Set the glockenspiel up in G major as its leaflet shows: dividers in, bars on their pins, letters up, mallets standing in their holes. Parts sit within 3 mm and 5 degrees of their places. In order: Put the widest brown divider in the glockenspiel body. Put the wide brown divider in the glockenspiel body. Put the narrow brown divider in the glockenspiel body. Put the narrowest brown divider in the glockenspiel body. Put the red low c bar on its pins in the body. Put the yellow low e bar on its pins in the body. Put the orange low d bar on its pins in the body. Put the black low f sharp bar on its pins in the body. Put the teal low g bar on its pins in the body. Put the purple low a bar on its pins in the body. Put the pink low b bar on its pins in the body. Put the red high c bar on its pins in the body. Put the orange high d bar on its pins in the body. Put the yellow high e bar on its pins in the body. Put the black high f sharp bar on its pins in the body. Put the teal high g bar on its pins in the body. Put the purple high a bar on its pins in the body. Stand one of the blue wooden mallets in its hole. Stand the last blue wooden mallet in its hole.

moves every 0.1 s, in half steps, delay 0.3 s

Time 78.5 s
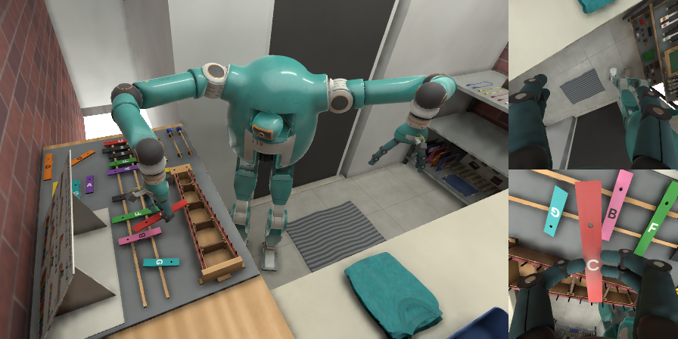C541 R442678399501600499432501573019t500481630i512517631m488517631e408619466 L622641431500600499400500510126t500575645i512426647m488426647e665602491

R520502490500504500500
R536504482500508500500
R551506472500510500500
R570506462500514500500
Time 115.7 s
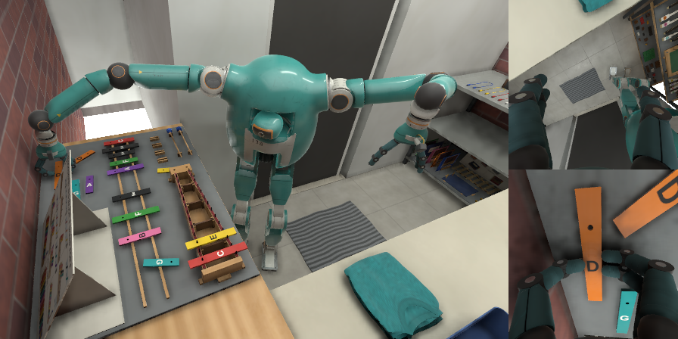C541 R327704465492600496591508541020t500481630i512518631m488518631e390619506 L622641431500600499400500510126t500575645i512426647m488426647e665601491

Rt500508495i500495496m500495496
Rt500509495i500495497m500495497
Rt500510495i500494498m500494498
R500498500
R500494500
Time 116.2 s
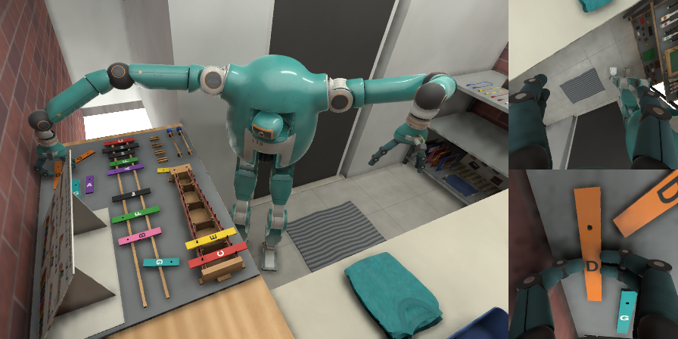C541 R327704465492600496591508541019t500480630i512516630m488516630e390619506 L622641431500600499400500510126t500575645i512426647m488426647e665601491

R503486501i500493497m500493497
R504478500
R519472497
R538468496
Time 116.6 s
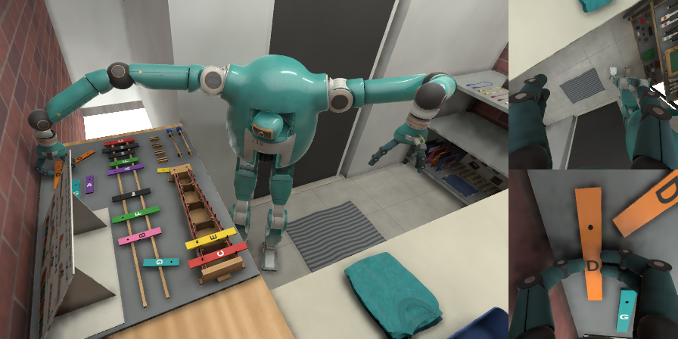C541 R327703465493600496591508541019t500481630i512517631m488517631e390619506 L622641431500600499400500510126t500575645i512426647m488426647e665601491

R561460491
R578454489500498500500
R590456487502490499500
R596462486501482497500
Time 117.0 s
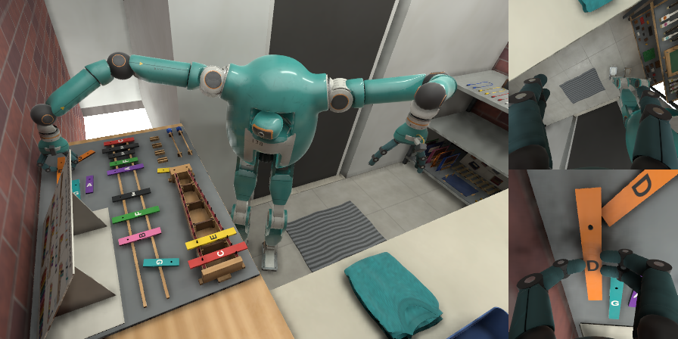C541 R333697465492600497591508541019t500481630i512517631m488517631e390612511 L622641431500600499400500510126t500575645i512426647m488426647e665601491

R598468485501476497500
R598472485501472497500e512470532
R600474485501470497500
R600474480501470497500
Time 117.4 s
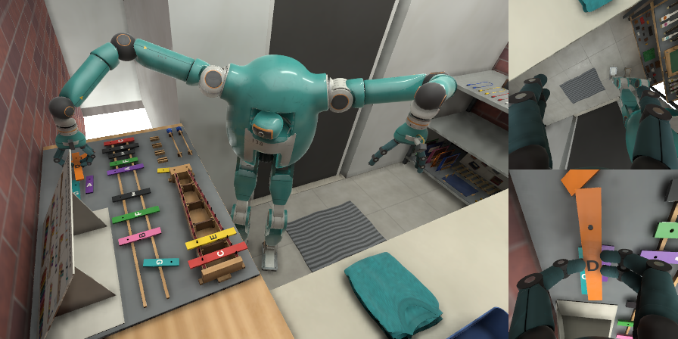C541 R353688462493600496587508549019t500481630i512517631m488517631e393598520 L622641431500600499400500510126t500575645i512426647m488426647e664601491

R600480476502470499500
R596482468502472499500
R594486460501472497500
R592490455501470497500
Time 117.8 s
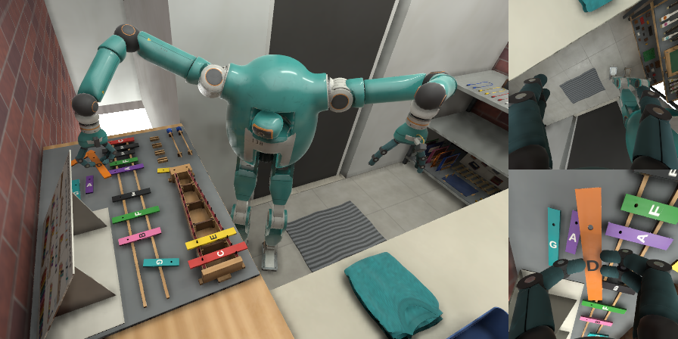C541 R375683457495600495574507567019t500481630i512517631m488517631e396592526 L622641431500600499400500510126t500575645i512426647m488426647e664600491

R588496448502470499500
R587498442502472499500
R585500438501472497500
R582500437501472497500
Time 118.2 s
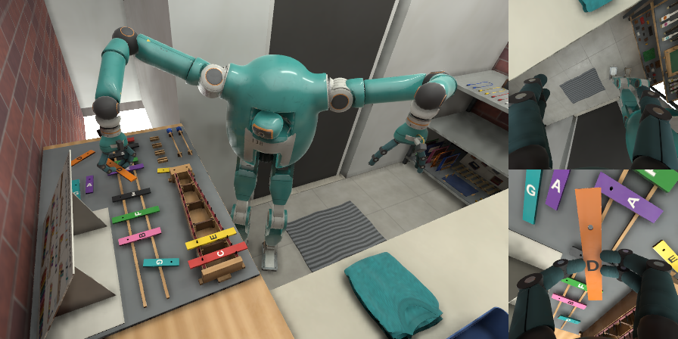C541 R396680448497600495557506582019t500481630i512517631m488517631e395594522 L622641431500600499400500510126t500575645i512426647m488426647e664600491

R582502437502472499500
R582502436502472499500e504548417
R582502436500472500500e515542411
R583502435500472500500e523538409
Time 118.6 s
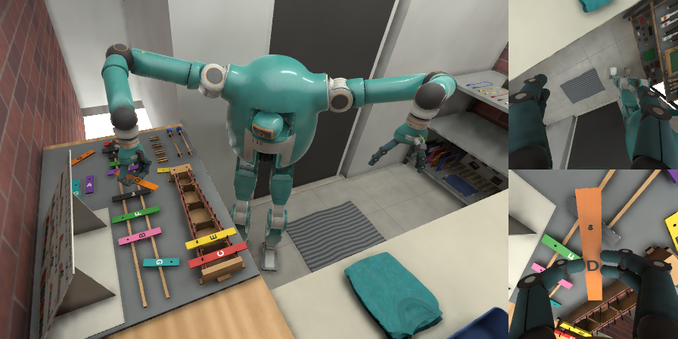C541 R414680435499600496538504592019t500481630i512517631m488517631e392604509 L622641431500600499400500510126t500575645i512426647m488426647e664600491

R584500436500472500500e530538410
R582502437502472499500
R582502437500472500500
R582502437500472500500
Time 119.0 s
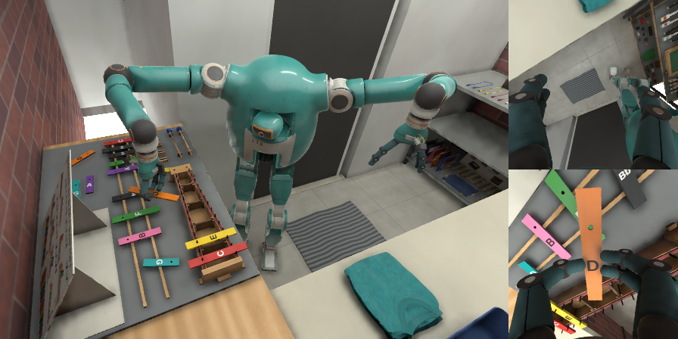C541 R433681420500600497517503598019t500481630i512517631m488517631e395614489 L622641431500600499400500510126t500575645i512426647m488426647e665601491

R583502435500472500500
R583502435500472500500
R582504437500472500500
R583508439500472500500
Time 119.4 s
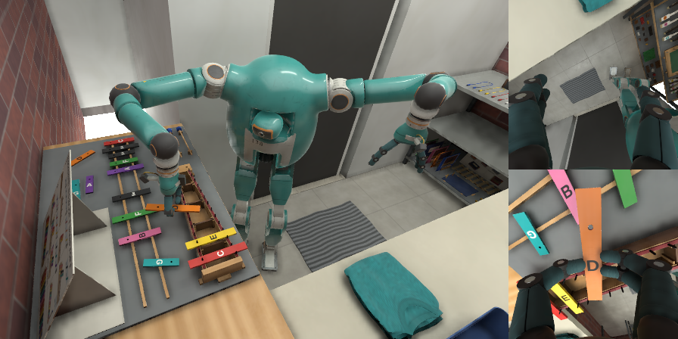C541 R451681406500600498496502600019t500481630i512517631m488517631e404622470 L622641431500600499400500510126t500575645i512426647m488426647e665601491

R580510441501474502500
R574510444501476502500
R564508454500478500500
R547508465500484500500
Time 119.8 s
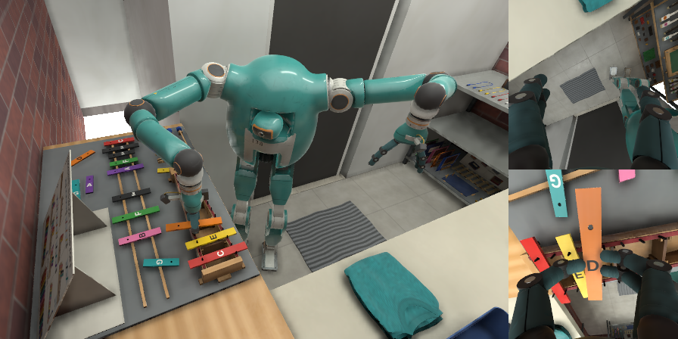C541 R470683393501600499474501597019t500481630i512517631m488517631e420625454 L622641431500600499400500510126t500575645i512426647m488426647e664601491

R531506477500490500500
R520504485497494499500
R512502492497496499500
R504502495
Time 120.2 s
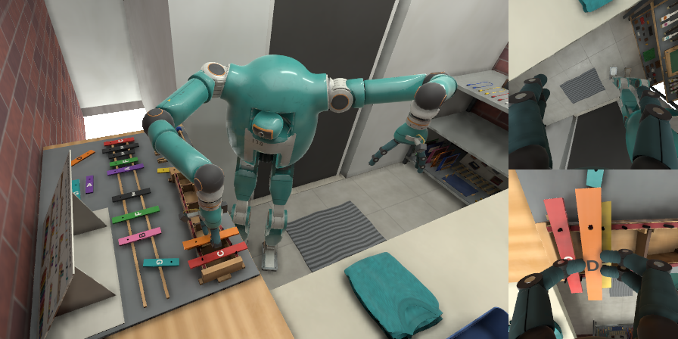C541 R482685383500600501461499592019t500481630i512517631m488517631e436627444 L622641431500600499400500510126t500575645i512426647m488426647e665601491

hold
hold
hold
hold
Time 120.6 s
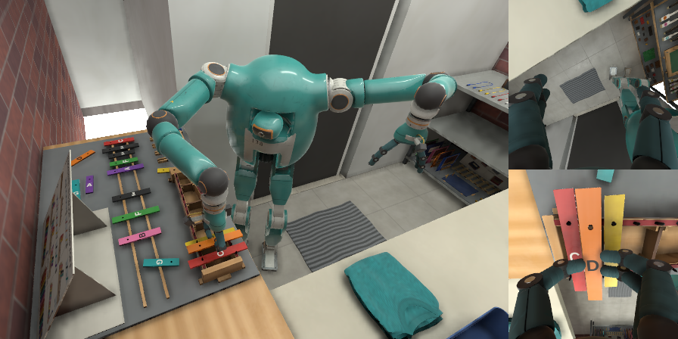C541 R484685382500600500458500591019t500481630i512517631m488517631e440627442 L622641431500600499400500510126t500575645i512426647m488426647e665601491

hold
R500502500
R498504501502498499500
R498508501
R498512501
R498514501
R500516500499500498500
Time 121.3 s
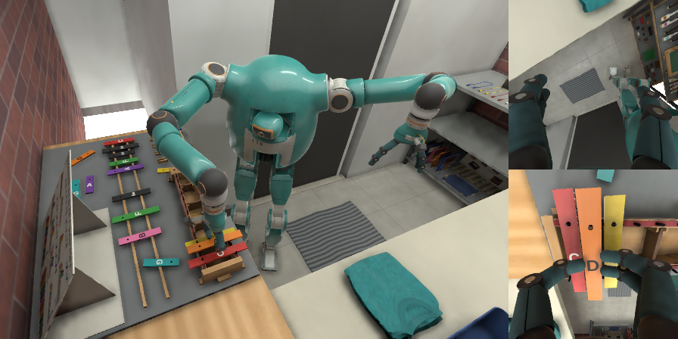C541 R484686382501600500458500591019t500481630i512517631m488517631e440627442 L622641431500600499400500510126t500575645i512426647m488426647e665601491

R502516499
R500514500t500507496i500495498m500495498
Rt500502498i500498499m500498499
R500502500t500499500i500501500m500501500
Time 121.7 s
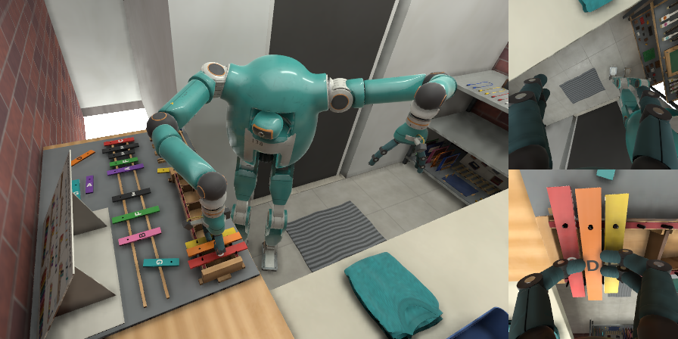C541 R484689382501600500458501591019t500481630i512517631m488517631e439629443 L622641431500600499400500510126t500575645i512426647m488426647e665601491

Rt500498500i500502500m500502500
Rt500496500i500504500m500504500
Ri500504500m500504500
Rt500498500
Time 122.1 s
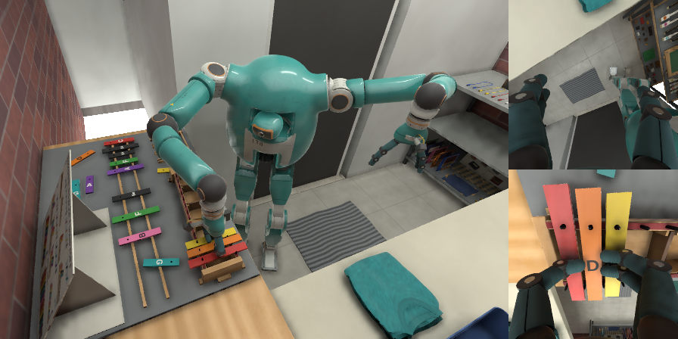C541 R484691382501600500458501591019t500481630i512517631m488517631e439630443 L622641431500600499400500510126t500575645i512426647m488426647e665601491

hold
R500498500
R500490500
R498478501500498500500
R496462505
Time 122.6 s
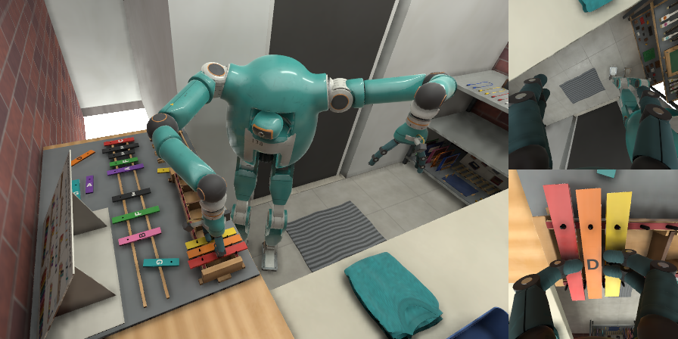C541 R484691382501600500458501591027t500477630i512521631m488521631e439630443 L622641431500600499400500510126t500575645i512426647m488426647e665601491

R489450510502496499500
R473456525500494500500
R455472543501494502500
R438488559501496502500
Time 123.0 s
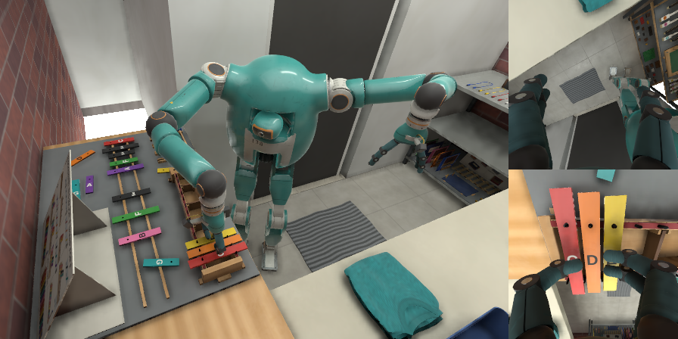C541 R483686382501600500457501590027t500477630i512521631m488521631e439628443 L622641431500600499400500510126t500575645i512426647m488426647e665601491

R427494567500494500500
R423500573502494499500
R423502573502494499500
R423500573500494500500
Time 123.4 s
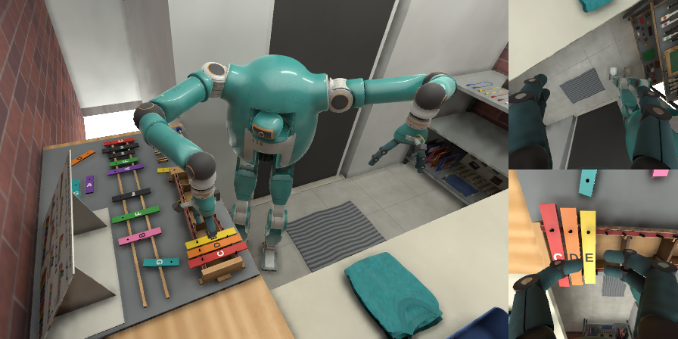C541 R474679391501600500453500588027t500477630i512521631m488521631e427624449 L622641431500600499400500510126t500575645i512426647m488426647e665601491

R423500573501492502500
R423500573503492501500
R423502573502494499500e446468588
R423500573502494499500
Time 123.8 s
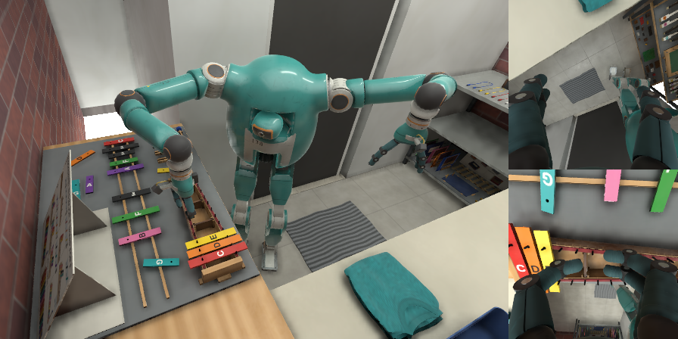C541 R457679407501600500449501586027t500477630i512521631m488521631e409622465 L622641431500600499400500510126t500575645i512426647m488426647e665601491

R426500570503494501500
R436500560501494502500
R450500548500496500500
R466500533
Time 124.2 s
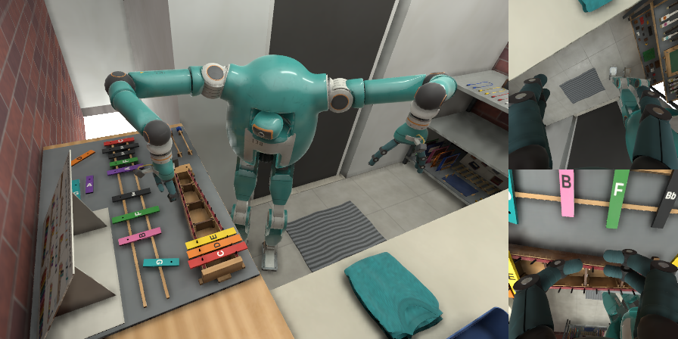C541 R440679423501600500445501583027t500477630i512521631m488521631e397616484 L622641431500600499400500510126t500575645i512426647m488426647e665601491

R479500520
R491500509
hold
hold
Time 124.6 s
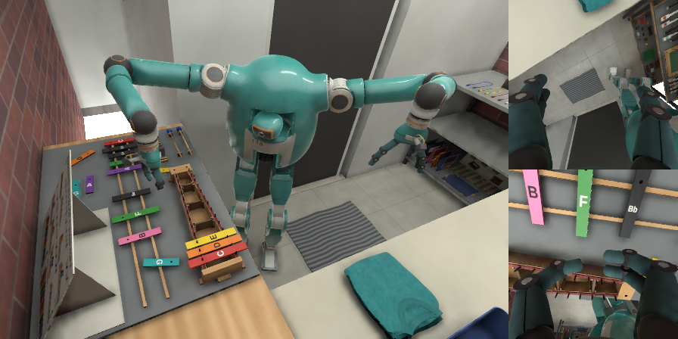C541 R429679434501600500442501582027t500477630i512521631m488521631e392609499 L622641431500600499400500510126t500575645i512426647m488426647e665601491

R500500500500498500500 B501501499
B505504492
B512510480
B520517467
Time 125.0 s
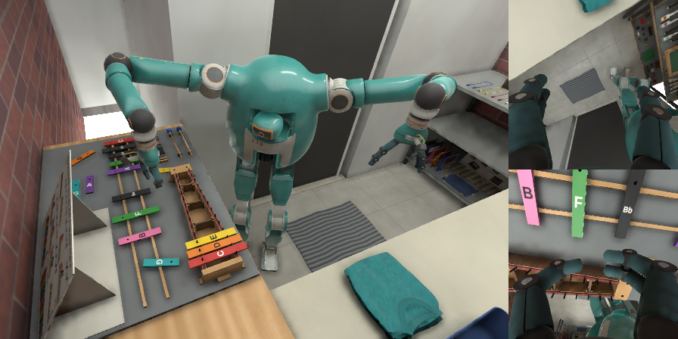C541 R428679435501600501442500582027t500477630i512521631m488521631e392609500 L622641431500600499400500510126t500575645i512426647m488426647e665601491

B528523455
B534528446
B537530440
B538530439
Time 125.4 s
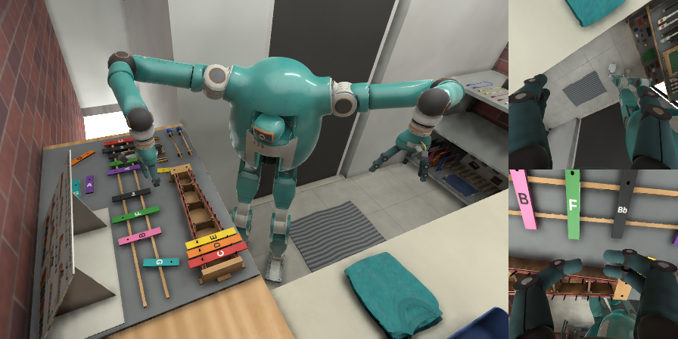C541 R426679437502600500448501585027t500477630i512521631m488521631e395609503 L619641418500600499401500517126t500575645i512426647m488426647e666601478

B537530441
B534527446
B529523454
B521517465
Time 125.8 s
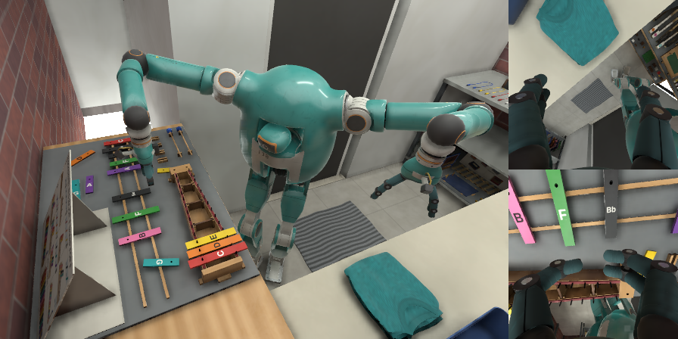C541 R423679439501600500464501593027t500477630i512521631m488521631e403609510 L610641386500600499406500535126t500575645i512426647m488426647e666601438

B513511478
hold
R499500504
hold
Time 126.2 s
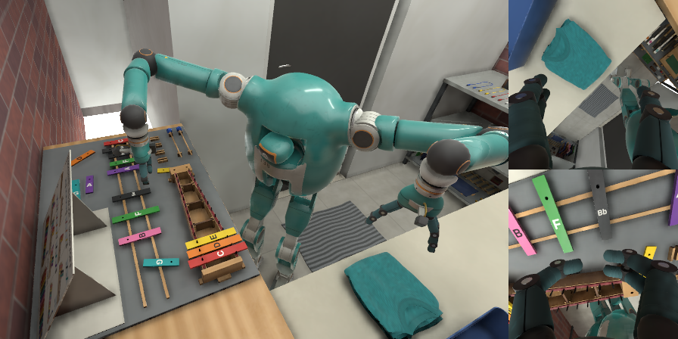C541 R420679440501600500476500597027t500477630i512521631m488521631e411609514 L599642363500600500411500546126t500575645i512426647m488426647e661601405

hold
hold
hold
hold
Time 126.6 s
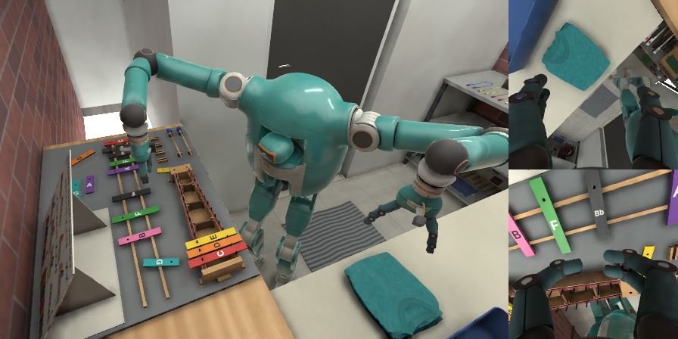C541 R420679441501600500477501597027t500477630i512521631m488521631e412609515 L599641364500600499412500547126t500575645i512426647m488426647e660601402

hold
R494502508
R489502517500498500500
R477504533
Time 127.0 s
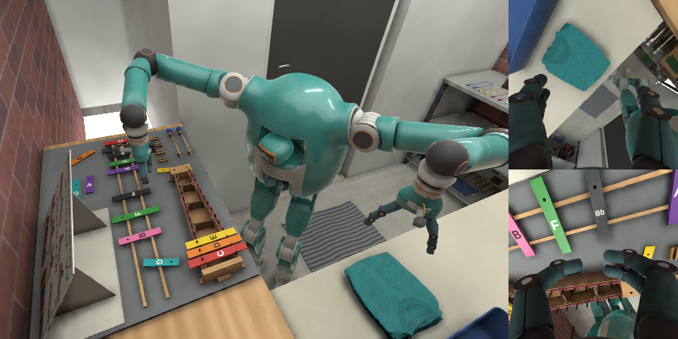C541 R420679441501600500477500597027t500477630i512521631m488521631e412609515 L599641363500600499412500547126t500575645i512426647m488426647e660601402

R467508548500496500500
R454512566498494499500
R447512578498494499500
R443512583498492499500
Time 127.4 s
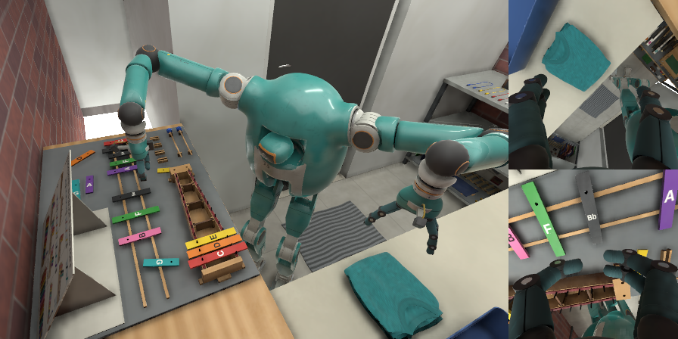C541 R416680446501600500476500597027t500477630i512521631m488521631e413607518 L599641363500600499412500547126t500575645i512426647m488426647e660601402

R441514584501492498500
R441514584501494498500
R441512584498494499500
R441512584498492499500
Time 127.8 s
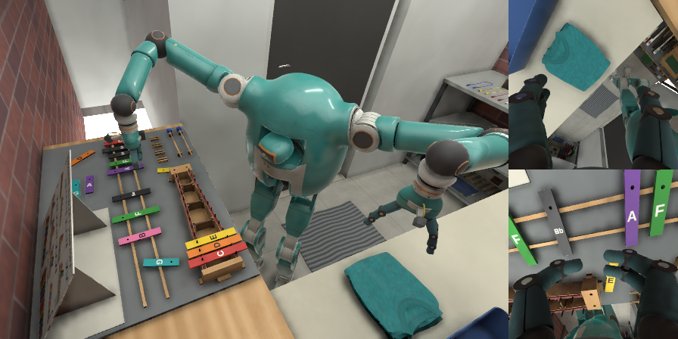C541 R405682463502600499471502596027t500477630i512521631m488521631e420597530 L599641363500600499412500547126t500575645i512426647m488426647e660601402

R441512584500492500500
R440514583500492500500
R440514583500492500500
R441514584500494500500e504506511
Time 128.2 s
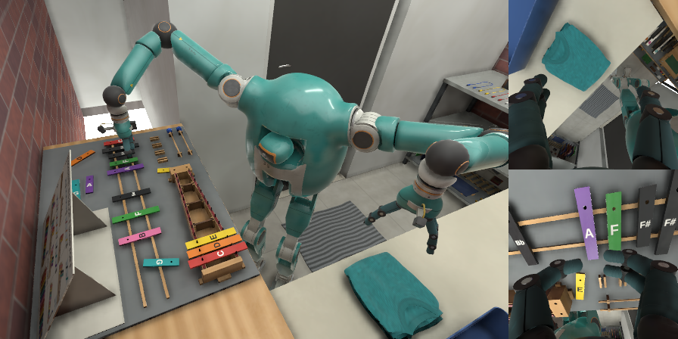C541 R392685482504600499466503594027t500477630i512521631m488521631e426590537 L599641363500600499412500547126t500575645i512426647m488426647e660601402

R445514580498494499500
R454522563498494499500
R464528548500496500500
R479532527
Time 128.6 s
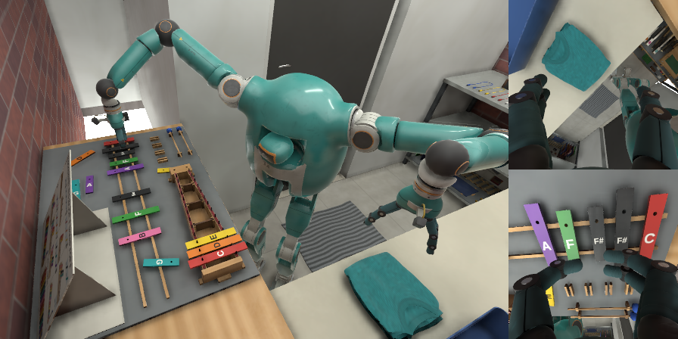C541 R379688501504600498461503592027t500477630i512521631m488521631e428589539 L599641363500600500412500547126t500575645i512426647m488426647e660601402

R492532512
R499522504
R500512500
hold
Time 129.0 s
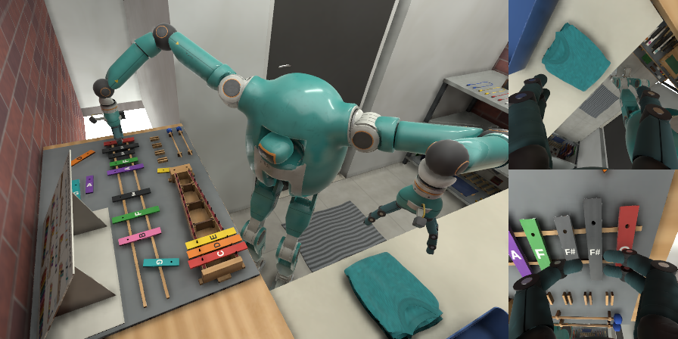C541 R372694510505600498459504591027t500477630i512521631m488521631e425593538 L599641363500600499412500547126t500575645i512426647m488426647e660601402

R501500498
hold
hold
hold
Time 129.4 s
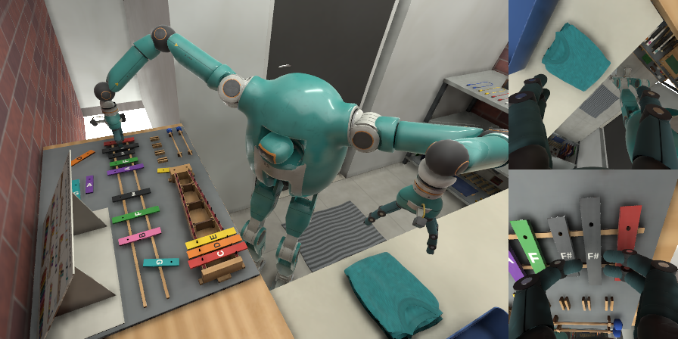C541 R372697510504600498459504591027t500477630i512521631m488521631e424594537 L599641363500600499412500547126t500575645i512426647m488426647e660601402

R498506499500498500500
R496514499
R496522499
R498524499
R500518500
R499510502
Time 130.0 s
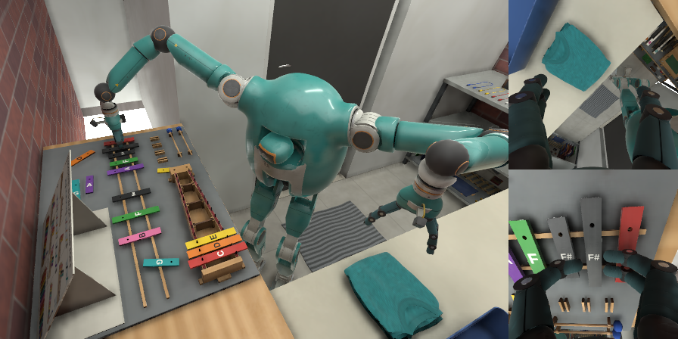C541 R372698510504600498458503591027t500477630i512521631m488521631e424595537 L599641363500600499412500547126t500575645i512426647m488426647e660601402

R500506500
hold
hold
Rt500506500i500495500m500495500
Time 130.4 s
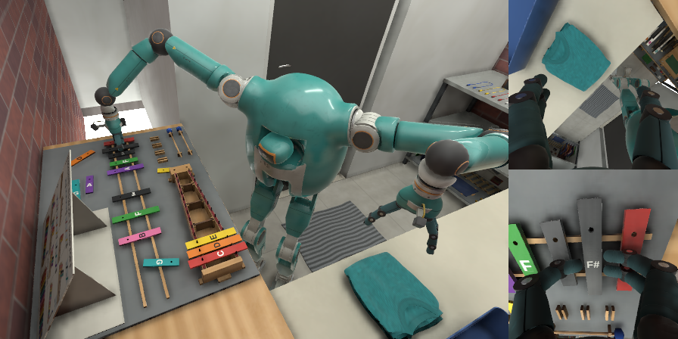C541 R371702510504600498458503591027t500477630i512521631m488521631e422597536 L599641363500600499412500547126t500575645i512426647m488426647e660601402

Rt500507500
Ri500495500m500495500
Rt500501500m500494500
Rt500501498i500497498m500497498
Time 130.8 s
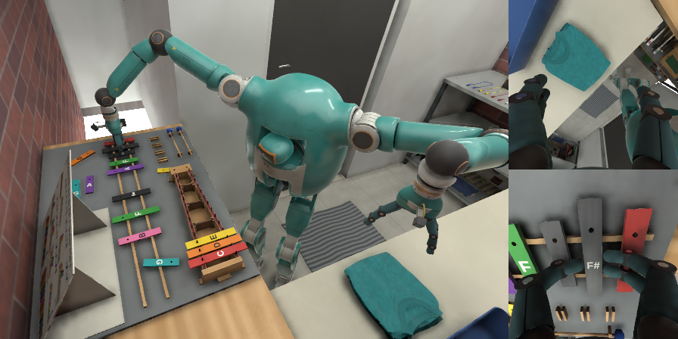C541 R372702510504600498458503591023t500480630i512519631m488519631e422597535 L599641363500600499412500547126t500575645i512426647m488426647e660601402

Rt500505496i500495497m500495497
Rt500503497i500498498m500498498
R500498500t500504497
R500492500
R500484500t500505497i500496499m500496498
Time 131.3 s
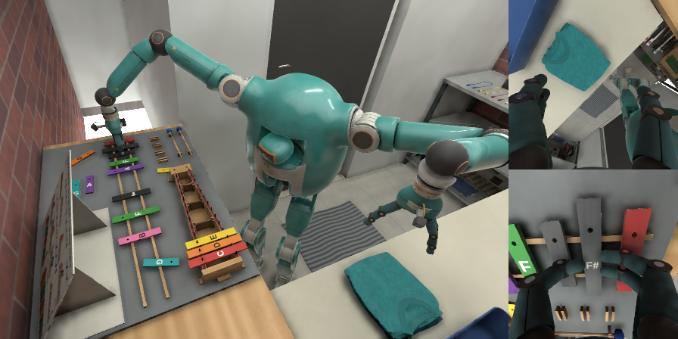C541 R371702510504600498458503591019t500481630i512517630m488516631e422597536 L599641363500600499412500547126t500575645i512426647m488426647e660601402

R500476500
R500456500t500506497i500495499m500495498
R501436498500500503500
R512428489t500507497i500494498m500494498
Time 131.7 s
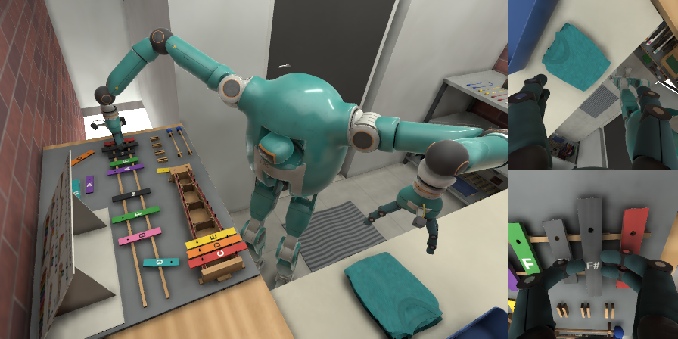C541 R372700510504600498458503591019t500481629i512517630m488517631e423596536 L599641363500600499412500547126t500575645i512426647m488426647e660601402

R525434474
R542454454t500509496i500493497m500493497
R559476437
R569492428e506494505
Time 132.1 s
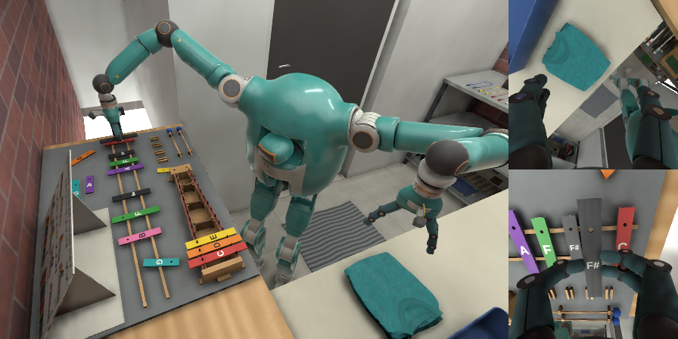C541 R373686508503600498458503591019t500481629i512517631m488517631e427590539 L599641363500600499412500547126t500575645i512426647m488426647e660601402

R573496423502500501500
R575498422
R575502422
R575500422
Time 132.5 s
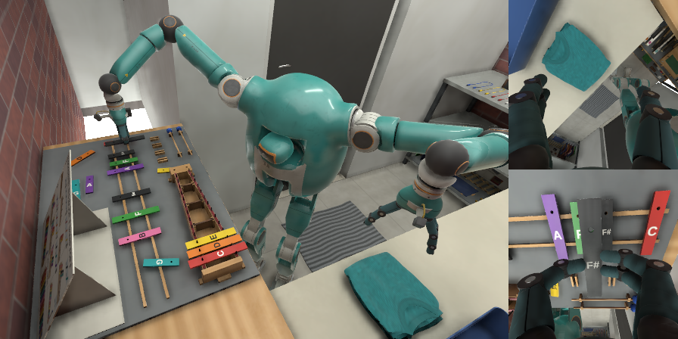C541 R386682494503600498458503591018t500482630i512517631m488517631e431586541 L599641363500600499412500547126t500575645i512426647m488426647e660601402

R575500422
R573500420500500500500
R573500420
R572498422
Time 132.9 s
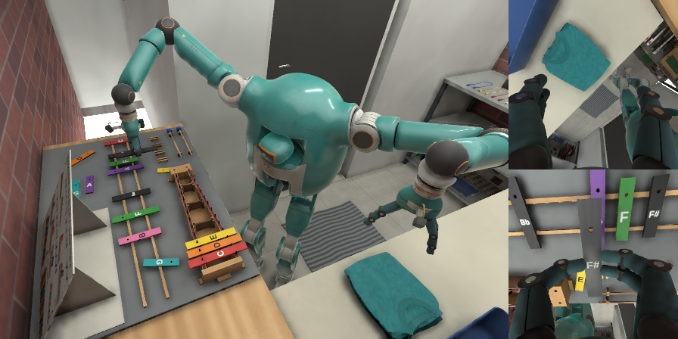C541 R403681476502600499458502591018t500482630i512517631m488517631e428588538 L599641363500600499412500547126t500575645i512426647m488426647e660601402

R573498423
R575500422499500502500
R573500420e460566424
R573500420e467562409
